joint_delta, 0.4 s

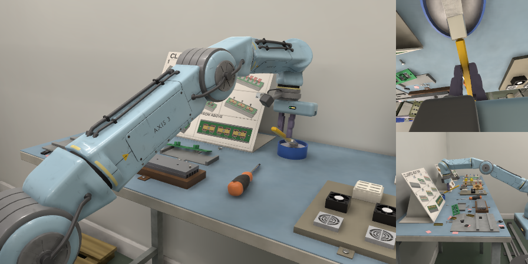R joints 10 56 -3 38 -37 115 -49, 708 -125 80, -14 0 -99, -1 -100 0, 13. Torso joints 355. Base. Camera -153 -412 335, 81 52 -28, 55 -84 2

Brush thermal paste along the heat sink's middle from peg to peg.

R497498493471475552461494 B500500500
